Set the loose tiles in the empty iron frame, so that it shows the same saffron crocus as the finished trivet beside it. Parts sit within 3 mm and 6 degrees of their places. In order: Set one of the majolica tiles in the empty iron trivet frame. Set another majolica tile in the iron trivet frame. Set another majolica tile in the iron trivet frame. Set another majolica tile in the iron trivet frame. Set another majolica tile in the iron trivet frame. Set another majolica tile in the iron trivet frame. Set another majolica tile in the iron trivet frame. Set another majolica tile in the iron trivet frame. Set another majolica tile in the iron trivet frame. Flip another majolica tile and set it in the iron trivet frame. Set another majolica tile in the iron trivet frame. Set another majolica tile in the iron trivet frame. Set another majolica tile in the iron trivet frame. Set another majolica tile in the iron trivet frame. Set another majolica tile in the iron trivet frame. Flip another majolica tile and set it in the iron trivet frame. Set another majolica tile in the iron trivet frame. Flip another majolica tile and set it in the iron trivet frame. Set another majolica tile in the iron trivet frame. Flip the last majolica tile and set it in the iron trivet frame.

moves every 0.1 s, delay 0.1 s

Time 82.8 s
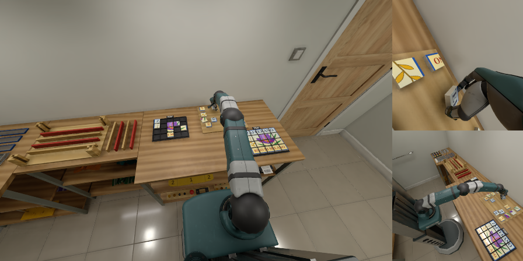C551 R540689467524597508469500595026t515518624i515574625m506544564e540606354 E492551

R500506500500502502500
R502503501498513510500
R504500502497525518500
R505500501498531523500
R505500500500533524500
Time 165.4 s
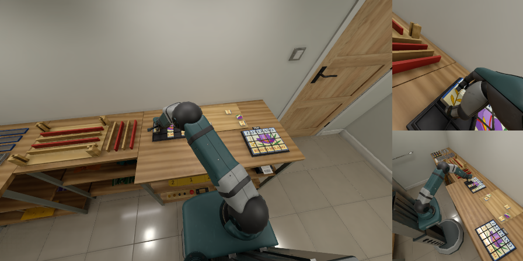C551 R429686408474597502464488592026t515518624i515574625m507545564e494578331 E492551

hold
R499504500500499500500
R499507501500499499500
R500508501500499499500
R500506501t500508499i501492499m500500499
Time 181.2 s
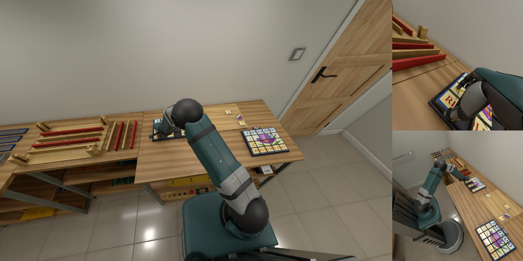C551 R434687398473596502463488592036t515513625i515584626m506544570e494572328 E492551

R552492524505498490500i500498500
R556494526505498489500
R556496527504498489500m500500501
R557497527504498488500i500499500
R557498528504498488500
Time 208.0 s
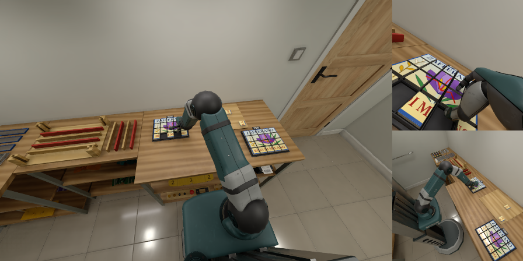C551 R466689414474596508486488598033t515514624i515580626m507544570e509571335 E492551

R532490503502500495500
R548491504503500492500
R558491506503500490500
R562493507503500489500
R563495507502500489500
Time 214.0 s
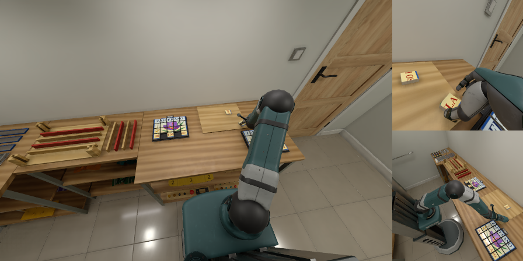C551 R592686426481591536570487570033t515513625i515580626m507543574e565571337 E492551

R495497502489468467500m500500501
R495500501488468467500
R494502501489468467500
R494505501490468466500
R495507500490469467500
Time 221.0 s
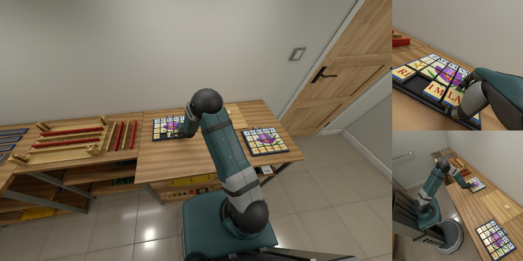C551 R468690401467594508491488599028t515517624i515575625m507545563e509567332 E492551

Ri500503500
R500500500
Ri500503500
Ri500503500
Rt500497500i500506500m500499502
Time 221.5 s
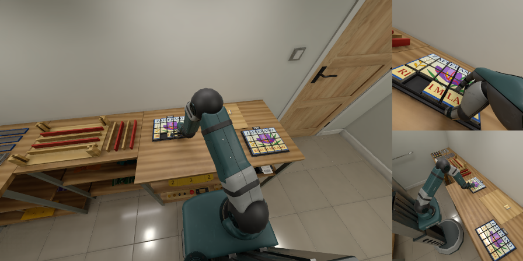C551 R468690401467594508491488599030t515516624i515576625m507545563e509567332 E492551

R500496500i500507500m500499506
R503492502i500505500
R515490509500502498500i500501500m500500506
R530491517500503496500i500499500m500500506
R544492526500505495500
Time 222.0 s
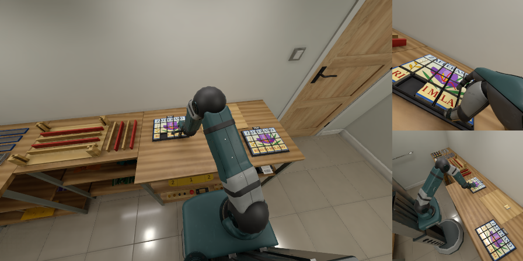C551 R472687404469595509492488599035t515513624i515583625m507544570e511565332 E492551

R553493531499506494500m499500503
R557494533499506493500
R559495534499505493500m500500501
R559497534499505493500
R560498534498505493500
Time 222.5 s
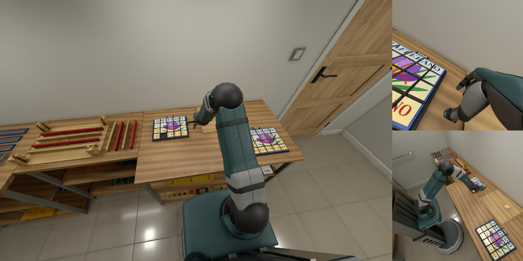C551 R500684420481598510501490600035t515513624i515582625m506544574e523564335 E492551

R560498534498505494500
R560499534498504494500
R560500534498504494500
R560502534498503494500
R559503534498502494500
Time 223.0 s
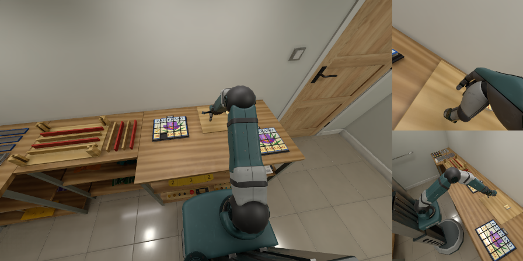C551 R532683438493600506508494600035t515513624i515582625m506544574e537570342 E492551

R559504534497502494500
R558505533497502495500
R556506532497502495500
R546507526498501496500
R533507518499500497500
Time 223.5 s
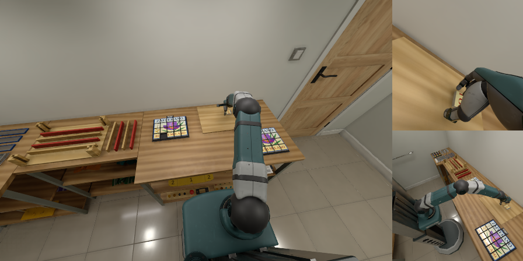C551 R562686455502600500511500599035t515513624i515582625m506544574e549588349 E492551

R518504509
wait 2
R500500500
hold
R500501500500500500500
R500506500
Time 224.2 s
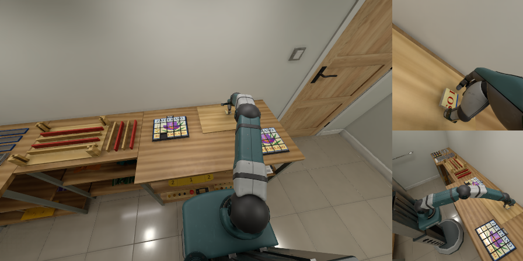C551 R569688459504600499511500599035t515513624i515582625m506544574e553597351 E492551

R500510500
R500509500t500504500i500495500m500500499
R500505501m499500500
Rt500512500i500488500
R500501500t500511500i500488500m500500501
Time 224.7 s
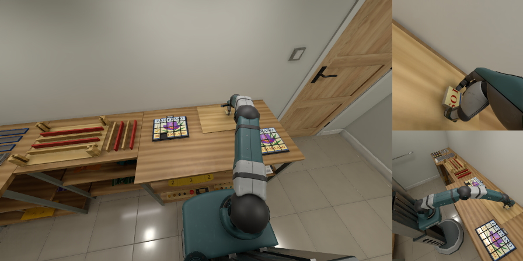C551 R569691459504600499511500599031t515515624i515578625m506544574e553599352 E492551

Rt500503500i500494500
Ri501497499m501500500
Rt501506498i502493498m500500497
R500499500t501510498i501491498
R500493500m500500497
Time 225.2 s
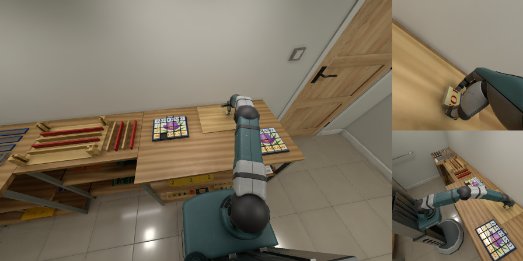C551 R569691459504600499511500599026t515518625i515575625m506544573e553600352 E492551

R500486497t501511499i501490499m500500497
R499487482501496497500m500500497
R497491463501491493500m500500497
R496495445501487489500t500510498i501489498m500500497
R496497435502485487500
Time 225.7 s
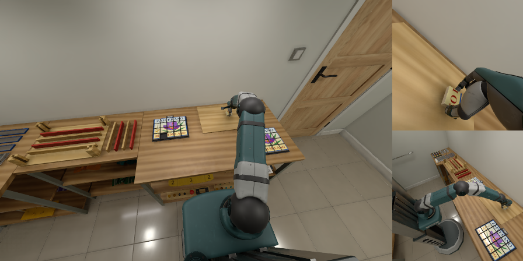C551 R568687448511599502503498600025t515519625i515575625m506544568e553587348 E492551

R496499430502485486500m500500497
R496500430501485486500
R496502430500485486500m500500497
R496503433500486486500
R497504445500489488500
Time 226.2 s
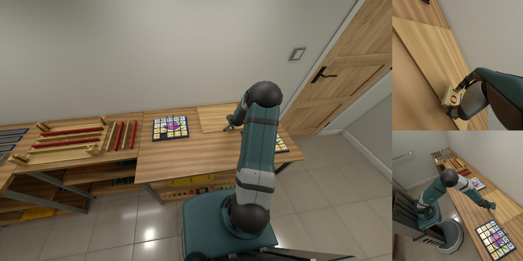C551 R566686412535593512475497597025t515519624i515574625m506544564e551563335 E492551

R498505460500492491500m500501499
R500510478500496495500
R501513493
R501514499499500500500
R500512500
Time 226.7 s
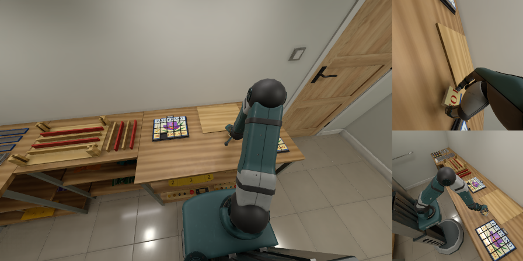C551 R566691398543589517465500594026t515519624i515574625m506545563e551559332 E492551

R500508500
R500506500500499499500
R499504500503493493500
R498503498506488487500
R498502497509486483500
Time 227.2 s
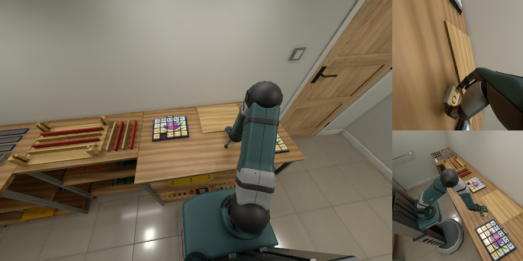C551 R566694398546587519461500592025t515519624i515574625m506545563e551563335 E492551

R499502497509487483500t501507499i501492499
R499502498506492489500t500502500i500497500
R500501499t500499500i500501500
Rt500497500i500503500
Rt500496500i500504500
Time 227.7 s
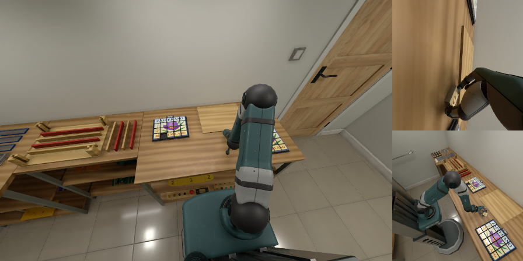C551 R566694397558572538445500584027t515518624i515575625m506545563e551567339 E492551

hold
Rm500499504
Rm500498507
R500499500t500498500i500502500m500499509
R500491500
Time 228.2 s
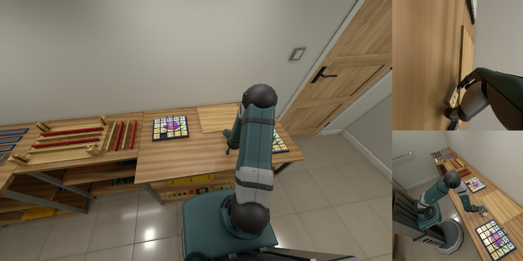C551 R566694397558572538445500584031t515515624i515579625m506543568e551567339 E492551

R500484500498499499500m500501504
R499482501489494495500m500500503
R499485502478487490500m500500502
R499488503469480487500
R499490502464475487500
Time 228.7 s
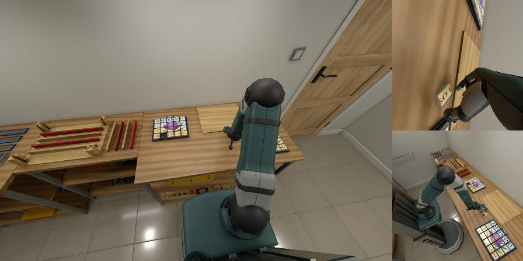C551 R566687398561573530436524573034t515513624i515580625m506543574e549558332 E492551

R499492502462471489500
R500494502461469492500
R500498502461468497500
R501500502462467501500
R502502502463467505500
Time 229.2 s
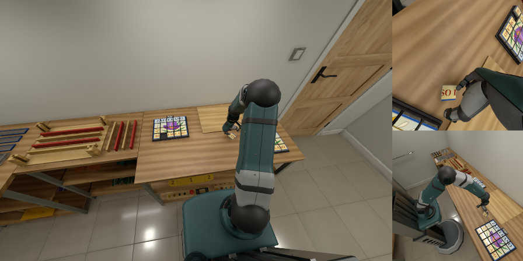C551 R566684398562577514421561507034t515513624i515580625m506543574e548560334 E492551

R503504502463467510500
R503508503464469514500
R502511503466472518500
R501513503472478517500
R501514502479485514500
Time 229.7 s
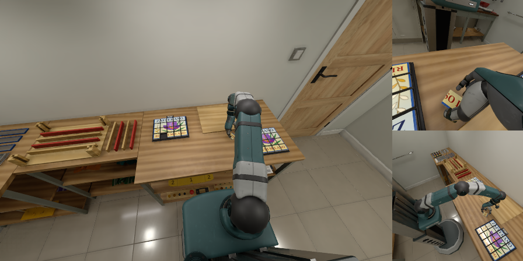C551 R566687398539591487434518427034t515513624i515580625m506543574e551590350 E492551

R500510500488492508500
hold
hold
R498502500500500500500
hold
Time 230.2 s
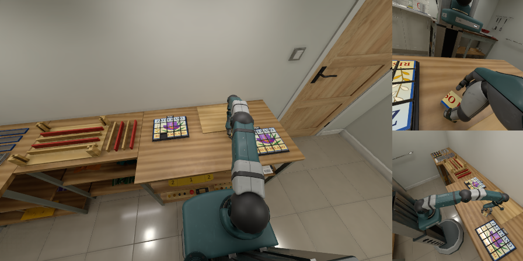C551 R566690398532592477441500419034t515513624i515580625m506543574e552610354 E492551

R500501500
R500501500501500500500t500498500i500502500
R501505499502497503500
R501509499503494506500t500502500i500499500
R501509499503495504500t500507500i500494500m500500499
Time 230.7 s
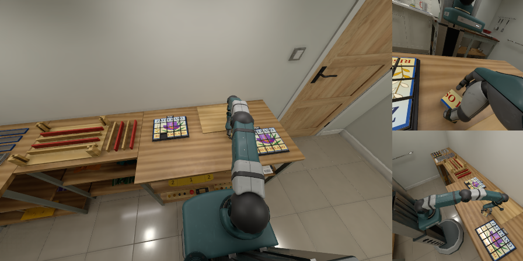C551 R566692398530593480444500417036t515512624i515582625m506543574e552610353 E492551

R501506500t500505500i500495500m500500501
Rt500512500i500488500
Rt500511500i500497500m500500501
Rt500499500
Rt501502499i501494499m500500498
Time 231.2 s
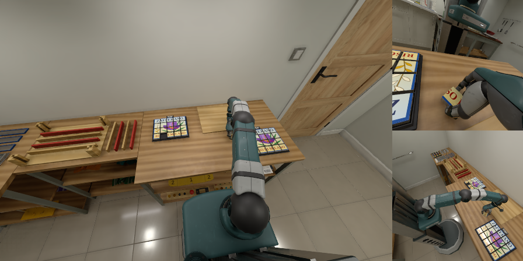C551 R566694398528595483447500415026t515519625i515577626m506543575e552609353 E492551

Rt501505498i501489498m500500497
R500498500t501509498i501489498m500500497
R500488500t501512498i501489498m500500497
R497478500501501499500m500500497
R482479499505504492500m500500497
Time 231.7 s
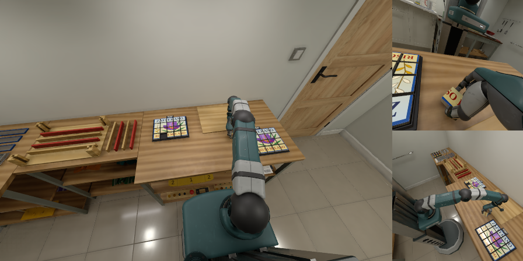C551 R566691398528594483446500416026t515518624i515574625m506543571e552607353 E492551

R465486498510509486500m500500497
R448490498515515480500
R439491497519520479500m500500497
R436493497522523482500
R437494498523526486500m500500497
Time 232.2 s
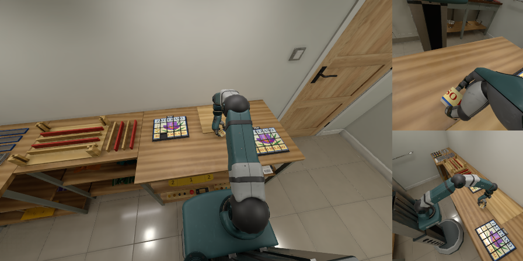C551 R542684398553585495433538436026t515518624i515574625m506544566e538584349 E492551

R438495499524528490500
R439496500524529495500
R440497500523530500500m500501498
R439498501522532504500
R438498501521533508500
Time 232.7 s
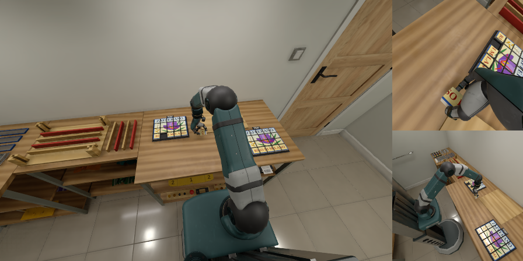C551 R512682398562579498421561491026t515518624i515574625m506544564e520568338 E492551

R438498501519533512500
R438499500518533516500
R438500499516533520500
R438502499514532524500
R439503499512531527500
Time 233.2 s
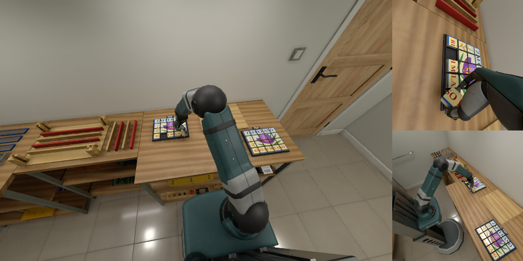C551 R475682398534594495427530562026t515518624i515574625m506545563e510562329 E492551

R440505498509530530500
R443506498506527532500
R455508499504520527500
R468508499502514520500
R482506500501507512500
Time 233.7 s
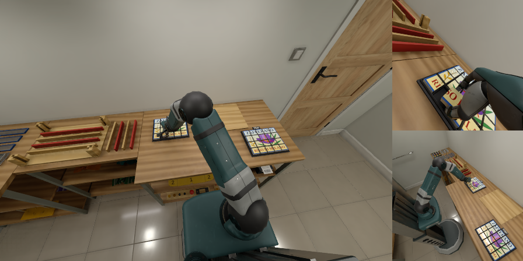C551 R446685397483599502459491591026t515518624i515574625m506545563e501565327 E492551

R493502500
hold
R500500500500500500500
R500501500
R500505500500499499500
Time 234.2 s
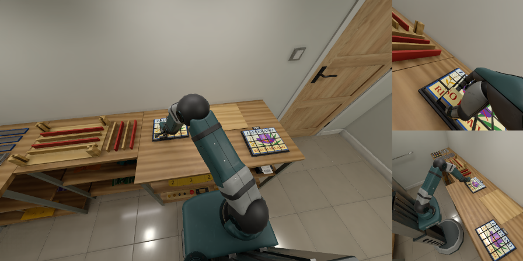C551 R442686397476597504464488592026t515518624i515574625m506545563e498568327 E492551

R500508500501498498500
R500509500
R500508500t501508499i501492499
R501505500t500503500i500497500
Rt500499500i500501500
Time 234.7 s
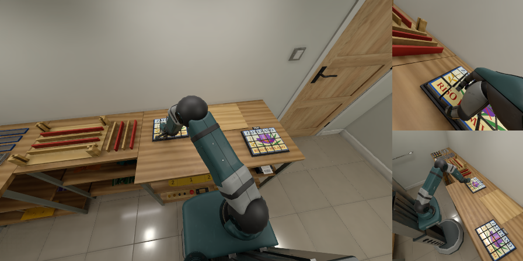C551 R442690397478597504462488592027t515518624i515574625m506545563e497570329 E492551

Rt500497500i500503500
hold
hold
hold
Ri500503500m500500501
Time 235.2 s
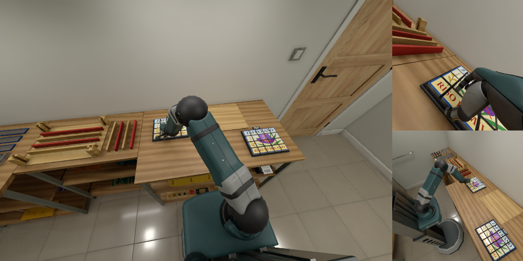C551 R443690397478597504462488592030t515515624i515576625m506545563e497571329 E492551

Rt500498500i500504500m500499505
R500496500i500503500m500499506
R500490502t500497500i500503500m500500506
R502477511498501499500m500500506
R505464521496503498500m500500505
R507452532494505497500m500500504
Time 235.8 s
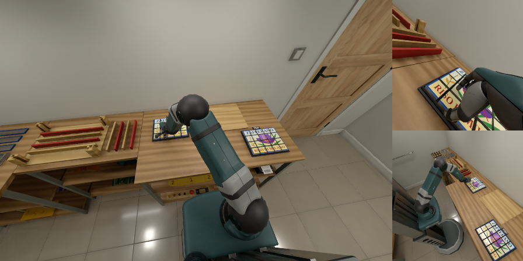C551 R443687398478598504462488592035t515513624i515581625m506544569e499568328 E492551

R508448537492506496500
R508455534493505497500
R507467527495504498500
R504483515
R502494506
